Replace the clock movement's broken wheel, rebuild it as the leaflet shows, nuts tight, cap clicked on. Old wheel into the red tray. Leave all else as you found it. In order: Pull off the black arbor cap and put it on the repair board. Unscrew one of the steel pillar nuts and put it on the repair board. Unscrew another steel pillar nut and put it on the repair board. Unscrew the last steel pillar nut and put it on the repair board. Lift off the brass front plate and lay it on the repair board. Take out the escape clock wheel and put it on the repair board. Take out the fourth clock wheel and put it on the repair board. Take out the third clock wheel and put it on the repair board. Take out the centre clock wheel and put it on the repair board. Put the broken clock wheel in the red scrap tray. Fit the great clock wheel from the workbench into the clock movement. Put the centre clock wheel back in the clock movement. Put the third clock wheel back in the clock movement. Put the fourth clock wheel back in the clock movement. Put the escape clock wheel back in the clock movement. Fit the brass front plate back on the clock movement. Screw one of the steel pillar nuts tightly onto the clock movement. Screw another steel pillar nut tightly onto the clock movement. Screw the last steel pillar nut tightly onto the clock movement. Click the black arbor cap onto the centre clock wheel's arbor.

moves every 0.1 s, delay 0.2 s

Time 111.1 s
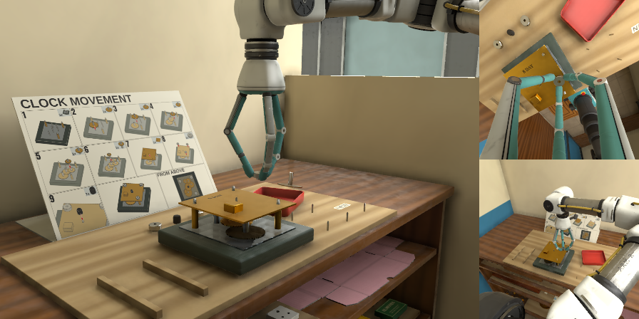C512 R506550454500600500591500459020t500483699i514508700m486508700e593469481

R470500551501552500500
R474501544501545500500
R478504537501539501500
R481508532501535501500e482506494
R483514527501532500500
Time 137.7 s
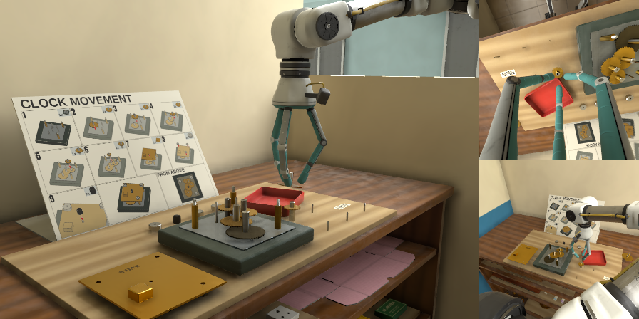C512 R525555468500600500400500490024t500482700i516509700m485509700e613459482

R473485481500491500500
R466490477500490500500
R460495473500488500500
R454497470500487500500e451501486
R452499468500486500500e451500483
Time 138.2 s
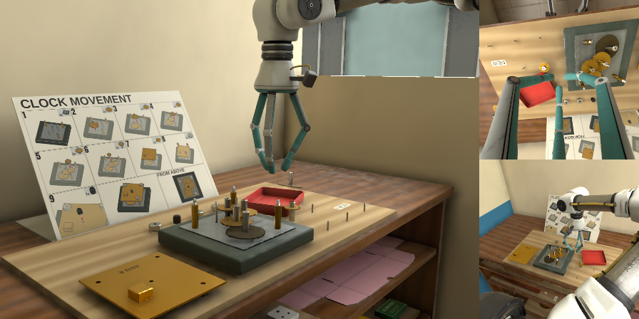C512 R514549461500600500403500477024t500482700i516509700m485509700e601457479

R455502470500487500500
R462507474501489500500
R473514481500491501500
R482520487500492501500
R491525493500493501500
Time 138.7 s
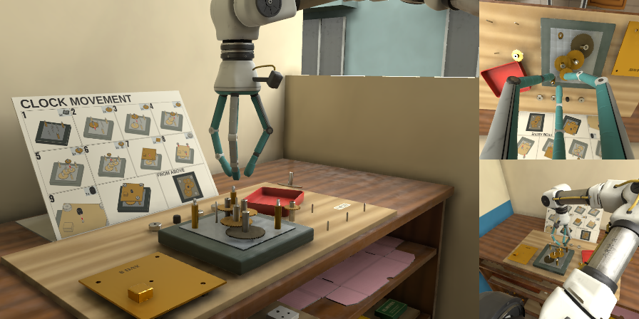C512 R497551450501600500408501461024t500482700i516509700m485509700e583458472

R496528496500494501500
R499525497e493512502
R500519498
R500510498500499500500
hold
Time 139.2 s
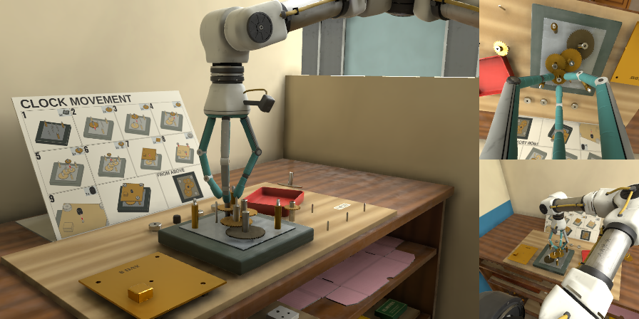C512 R494561448500600500411500454024t500482700i516509700m485509700e579463473

R500502499
hold
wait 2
Rt500505500i495497500m504497500
hold
Rt500505500m504497500
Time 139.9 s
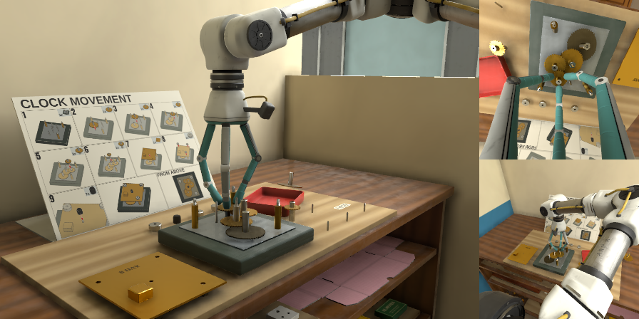C512 R494563448500600499411500453024t500482700i516509700m485509700e579464473

Rt500505500i495497500m505498500
Rt500505500i495497500m504498500
Rt500505500m504498500
Rt500502499i497498499m503498499
R500499499t500506497i492495496m508495496
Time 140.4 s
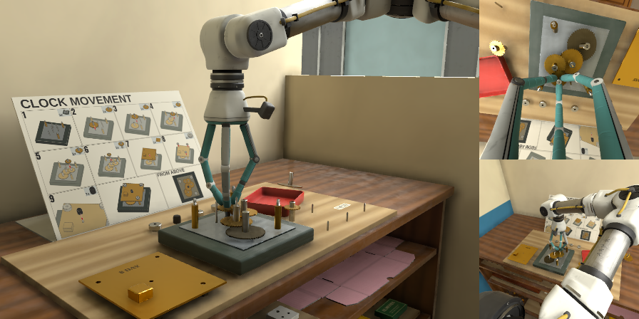C512 R494563448500600500411500453009t500489700i509505700m490506700e579464473

Rt500507497i490495496m510494496
Ri491495496m509495496
hold
R500498499m508495497
R500494499i492495497
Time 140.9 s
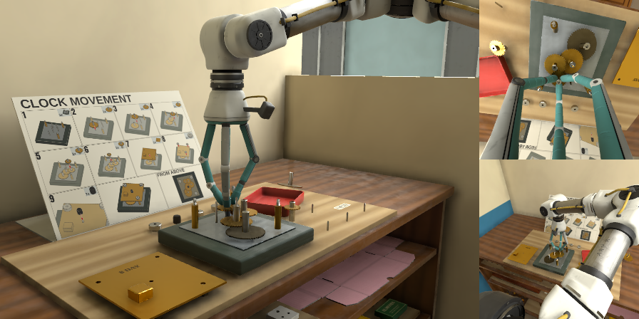C512 R494563448500600499411500453007t500490699i508505700m491505699e579464473

R501489499
R501479498
R501470498
R501463499
R502463501e508485497
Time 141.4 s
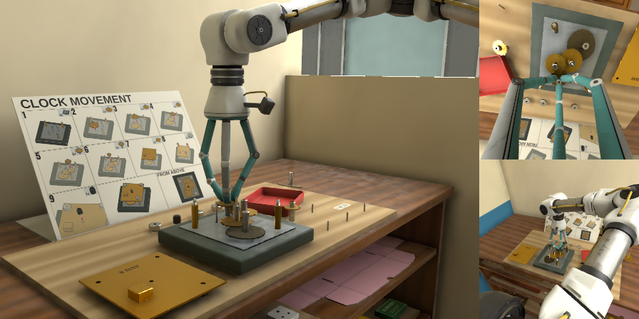C512 R494559448500600500411500453007t500490699i508505700m491505699e580462472

R507468505
R515475510i493494497m507494497
R525483517
R537490525e539498516
R546495533e548501519
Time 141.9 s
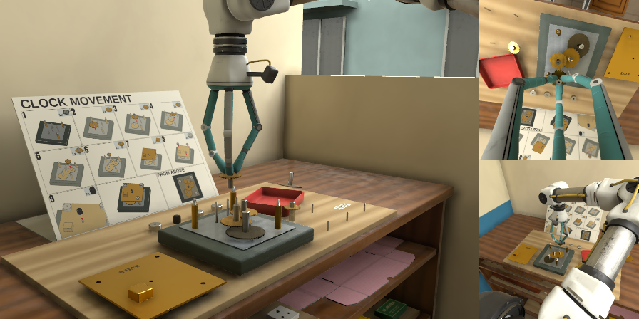C512 R497546450500600500411500454007t500490699i508505700m491505699e586456473

R553497538e557503520
R556498540e559507519
R555499540e559510517
R551500537e555510513
R545501533501500499500
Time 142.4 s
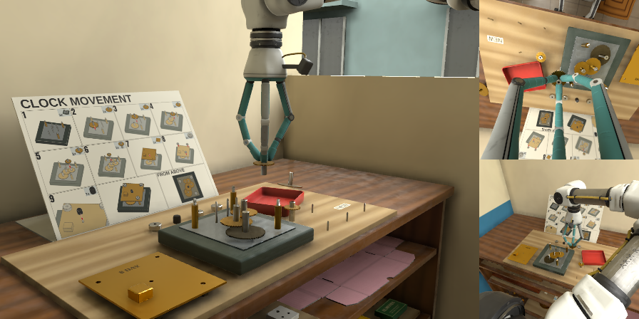C512 R516544465499600499411499454007t500490699i508505700m491505699e609458481

R539503527
R532506523
R527511519
R522517515
R518523511
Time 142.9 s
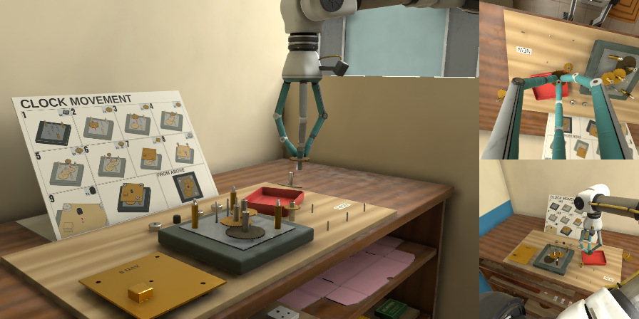C512 R533546478500600500412500453007t500490699i508505700m491505699e625462484

R513528508e511513504
R509531505
R505533502
R502529500
R500523499
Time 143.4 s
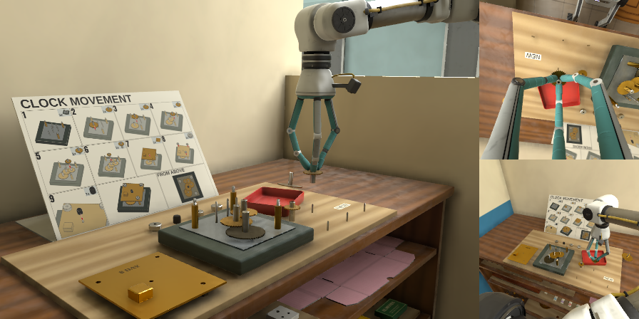C512 R539556483500600500411500453007t500490699i508505700m491505699e630468486

R500514499
R500507498
hold
hold
hold
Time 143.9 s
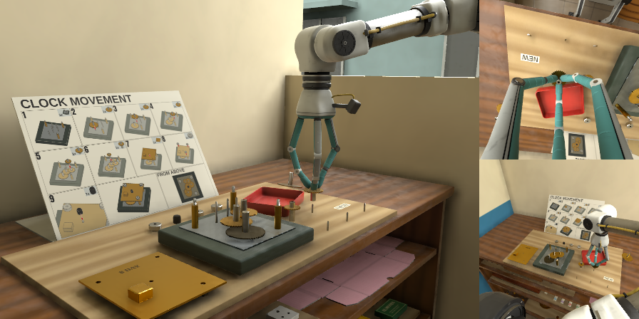C512 R540564483500600500411500453007t500490699i508505700m491505699e629470487

hold
R499501498
R499503498
R499505498
R500505498
R500505499
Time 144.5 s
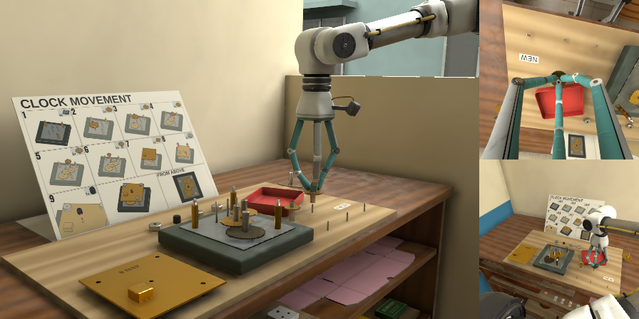C512 R539565483500600500411500453007t500490699i508505700m491505699e629471487

R500506499
R500506499
R500506499
R500506499
R500506499
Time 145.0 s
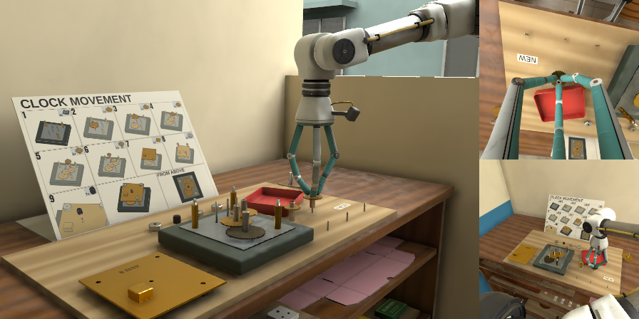C512 R539568483500600500411500454007t500490699i508505700m491505699e628472488

R500506499
R500505499
hold
R500501498
hold
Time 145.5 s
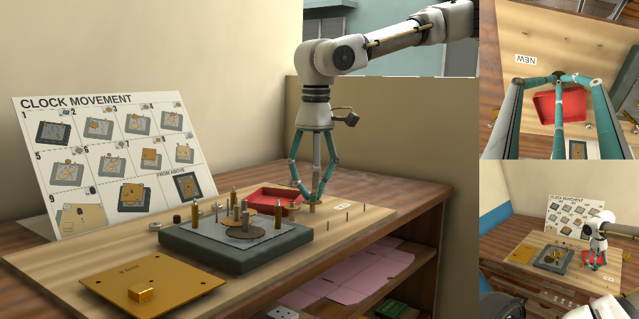C512 R539571483500600500411500454007t500490699i508505700m491505699e628473488

hold
R500500499500499500500t500503499i496497498m504497498
R500500499500498500500t500500501i500500501m500500501e501500500
R500500499500497500500t500499500i501501500m499501500e500500500
R500499499500497500500t500499500i502501500m498501500e501500500
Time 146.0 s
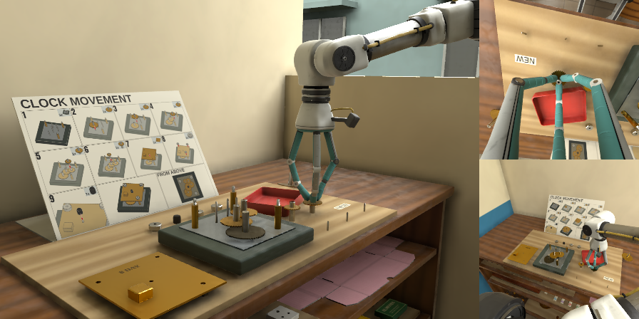C512 R539571483500600500412500453008t500489700i509505700m491505699e628473488

R500498499500497500500t500498499i502501499m498501499e501500500
R500496499t500497500i503501500m497501500e502500500
R500491498t500494500i506503500m495503500e504496499
R500485498i505503500
R500475498500496500500
